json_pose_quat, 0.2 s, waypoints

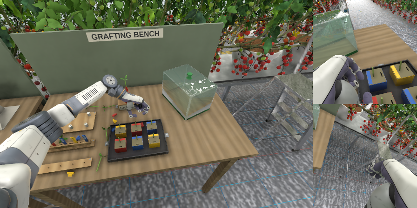R 393 -517 411, 0 0 -100, 100 0 0, 96, tips 15 -12 123, 21 106 124, 4 106 125, -13 107 122, -28 104 102. L 571 223 96, -37 -32 -87, -52 85 -9, 15, tips 18 -26 107, 17 -69 107, 7 -43 75, -10 -41 67, -22 -39 60. Base. Head 15 45. Camera 129 21 664, 68 18 -71, 26 -97 0
{"right": {"position": [0.393, -0.517, 0.411], "rotation": [0.000, 0.707, 0.707, 0.000], "gripper": 0.096, "thumb": [0.015, -0.012, 0.123], "index": [0.021, 0.106, 0.124], "middle": [0.004, 0.106, 0.125], "ring": [-0.013, 0.107, 0.122], "little": [-0.028, 0.104, 0.102]}, "left": {"position": [0.571, 0.223, 0.096], "rotation": [0.227, 0.251, -0.935, 0.109], "gripper": 0.015, "thumb": [0.018, -0.026, 0.107], "index": [0.017, -0.069, 0.107], "middle": [0.007, -0.043, 0.075], "ring": [-0.010, -0.041, 0.067], "little": [-0.022, -0.039, 0.060]}, "base": [0.000, 0.000, 0.000], "head": [0.258, 0.784]}

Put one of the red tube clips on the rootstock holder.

{"left": {"position": [0.576, 0.222, 0.072], "rotation": [0.143, 0.211, -0.966, 0.043], "middle": [0.007, -0.043, 0.074], "little": [-0.021, -0.039, 0.060]}}
